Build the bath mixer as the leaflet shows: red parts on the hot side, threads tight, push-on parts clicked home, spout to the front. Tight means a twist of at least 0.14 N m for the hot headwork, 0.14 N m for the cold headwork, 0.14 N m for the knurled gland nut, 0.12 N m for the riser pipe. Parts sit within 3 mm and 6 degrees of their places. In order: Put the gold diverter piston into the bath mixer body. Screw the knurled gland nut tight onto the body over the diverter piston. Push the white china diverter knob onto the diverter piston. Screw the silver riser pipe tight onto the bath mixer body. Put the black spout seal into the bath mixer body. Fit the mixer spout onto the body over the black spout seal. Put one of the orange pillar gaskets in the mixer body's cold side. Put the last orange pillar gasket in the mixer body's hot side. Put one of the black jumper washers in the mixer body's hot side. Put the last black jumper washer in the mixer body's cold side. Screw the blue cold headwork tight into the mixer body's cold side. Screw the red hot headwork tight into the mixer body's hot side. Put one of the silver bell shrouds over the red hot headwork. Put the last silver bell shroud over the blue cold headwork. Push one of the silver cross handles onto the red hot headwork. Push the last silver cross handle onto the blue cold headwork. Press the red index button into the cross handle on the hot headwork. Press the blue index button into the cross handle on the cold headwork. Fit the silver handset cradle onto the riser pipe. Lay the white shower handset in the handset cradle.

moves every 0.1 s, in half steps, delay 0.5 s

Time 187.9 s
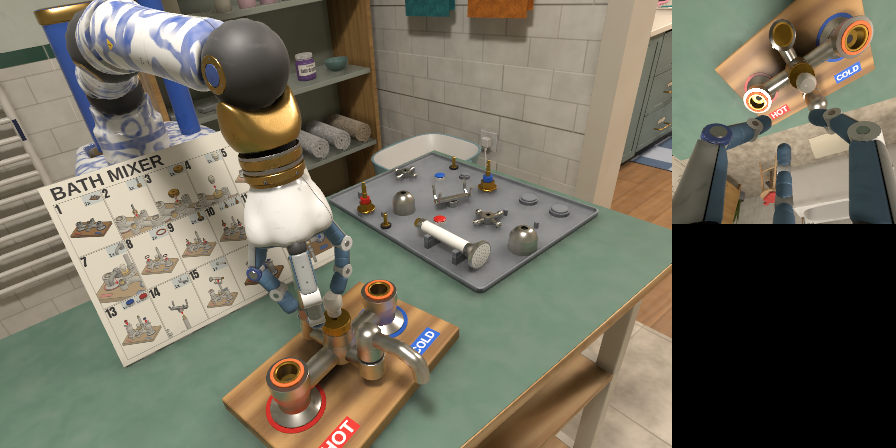C531 R483579341506599490596492473043t500477647i535520646m479512647e420514404

R531518612i493496500m501500500
R524518616504500501500t500511495i489493494m514492493
R518518617t500499500i499499500m499500500
R514518616504500501500t500498501i499499501m497501501
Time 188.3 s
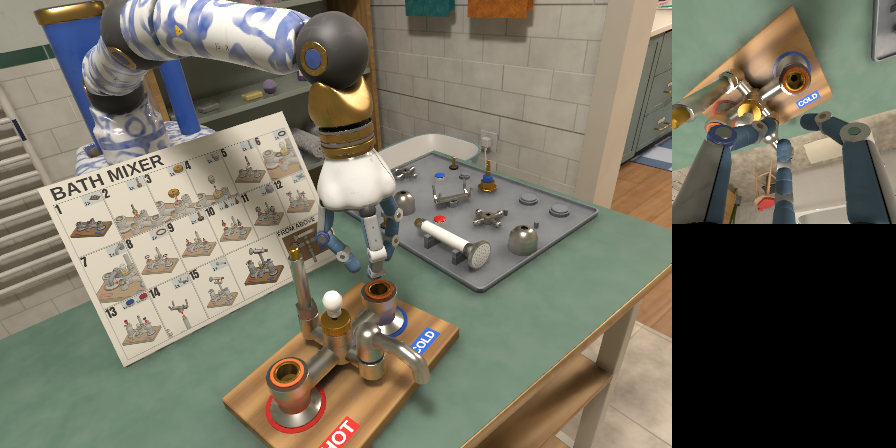C531 R499583361504600492596494473030t500481646i527515646m484509646e429513410

R508518617
R506518615504498501500
R506518617
R506520617504500501500
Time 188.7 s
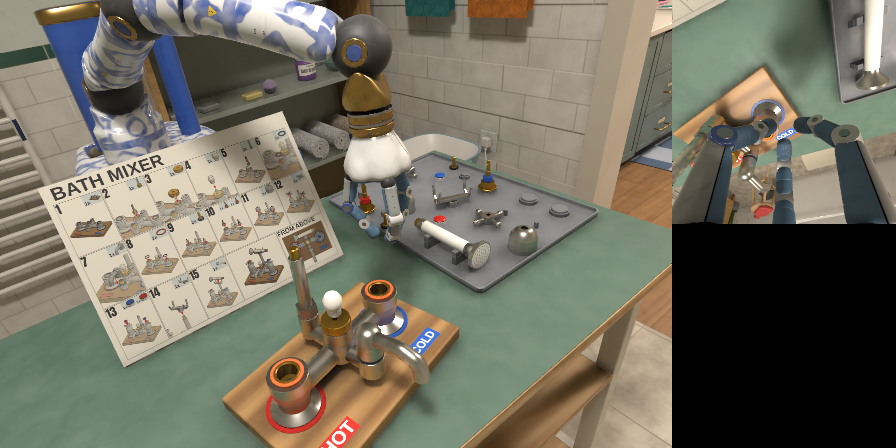C531 R505587385503600493596495473015t500485644i516509644m489507644e430504416

R503524614e521494530
R504532607504500501500
R503544591
R502552569502500502500
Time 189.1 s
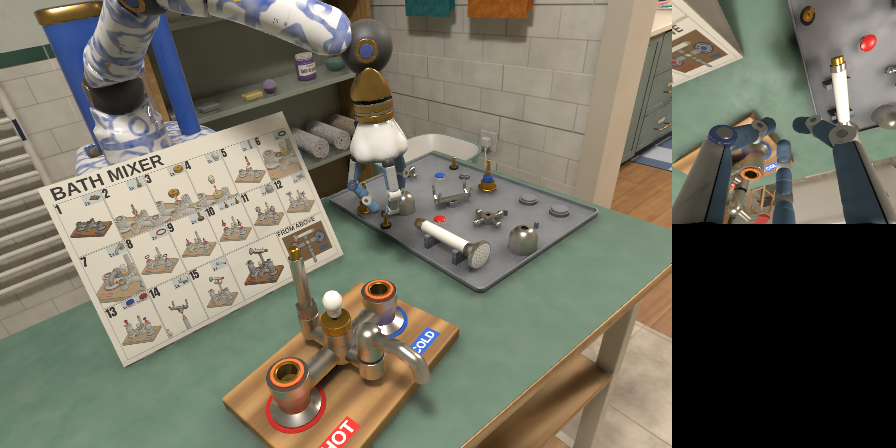C531 R507591411503600495596496473024t500480647i518510646m483509646e432497423

R502552538
R501548516
R498528502
R498510500
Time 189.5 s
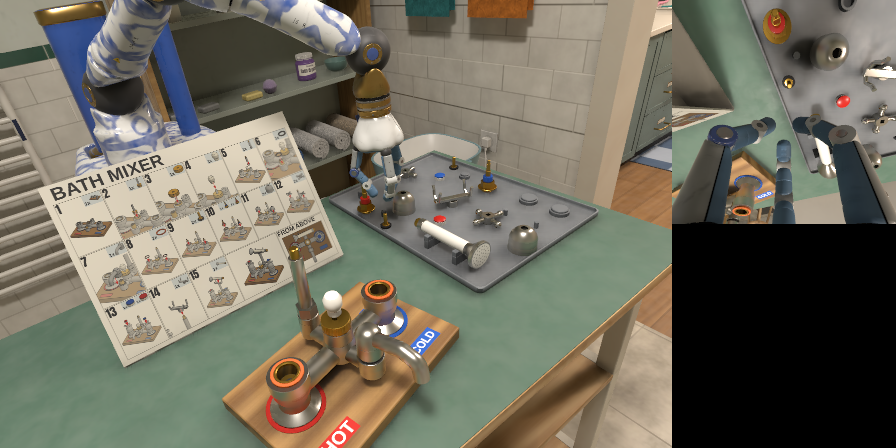C531 R508598435502600497596497473024t500480647i517510646m483510646e436495431

hold
hold
hold
hold
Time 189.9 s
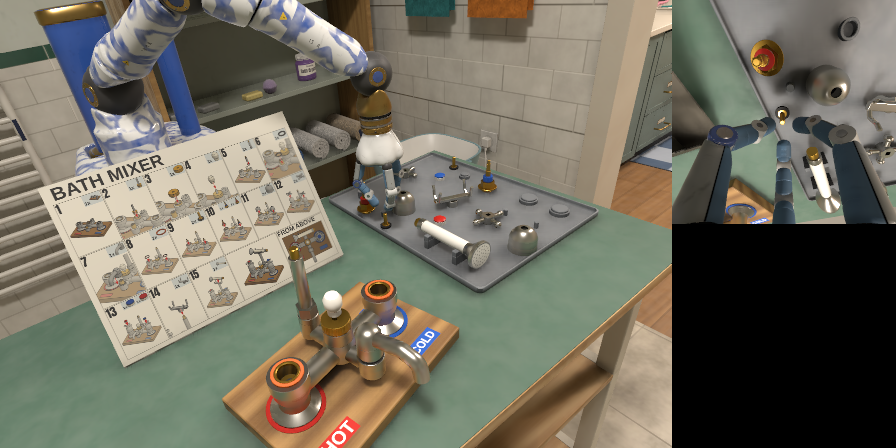C531 R509609442501600497596498473024t500480647i517510646m483510646e442499434

R500498498
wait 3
R500514498
R499530496
R499532496
R498526498
R498514500
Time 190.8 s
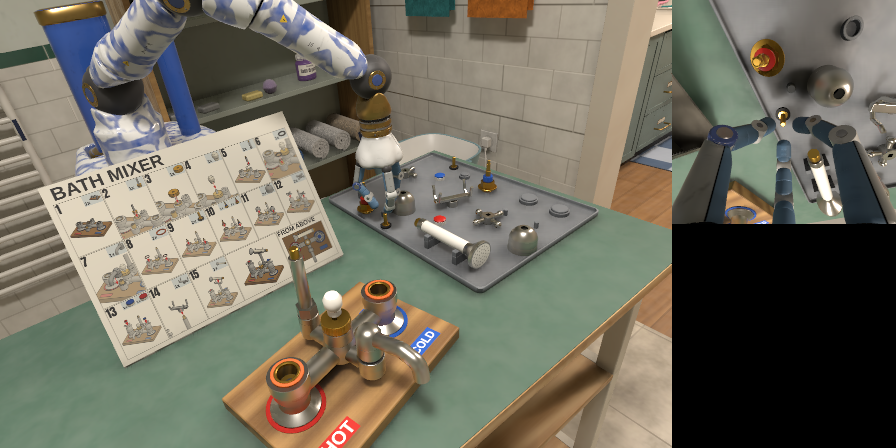C531 R509609442501600497596498473024t500480647i517510646m483510646e442500434

hold
hold
Rt500503500i498499500m502499500
Rt500505500i496498500m504498500
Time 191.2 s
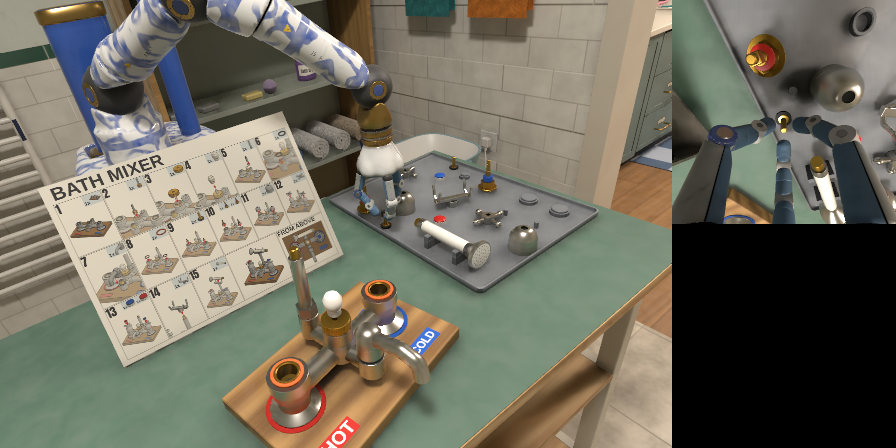C531 R509614441501600497596498473024t500480647i517510646m483510646e444502433

Rt500505500
Rt500505500i496498500m504498500
Rt500505500i496498500m504498500
Rt500505500i496498500m504498500
Rt500505500i496498500m504498500
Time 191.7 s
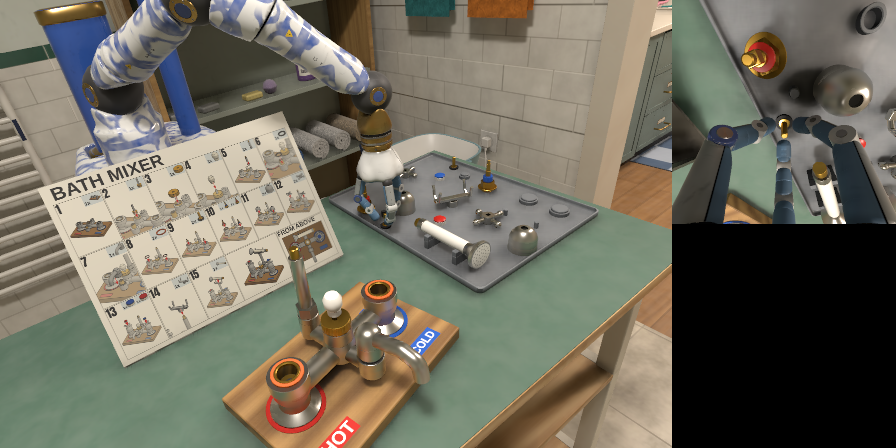C531 R508616441501600497596498473023t500481647i517510646m483510646e444503433

Rt500505500i496498500m504497500
Rt500501500i496497500m504497500
Rt500502499i498499499m502499499
Rt500505497i494496496m506497496
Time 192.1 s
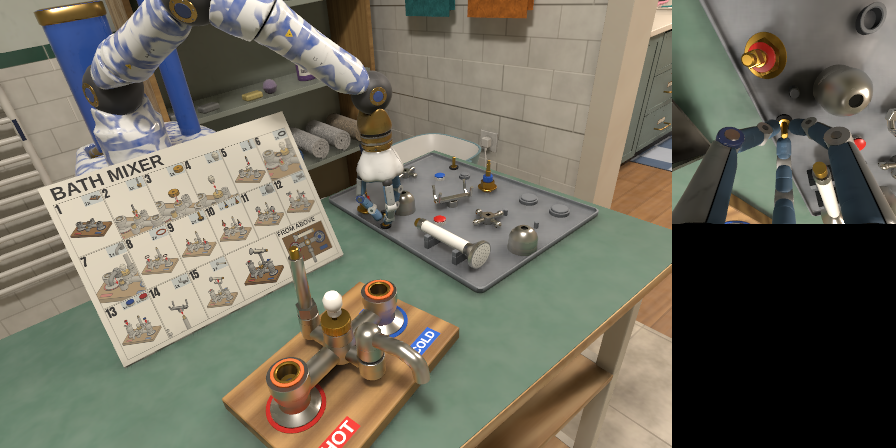C531 R508616441501600497596498473012t500487647i513507646m487507647e444503433

Rt500506497i494497496
hold
hold
R500496500i495497497m505497497
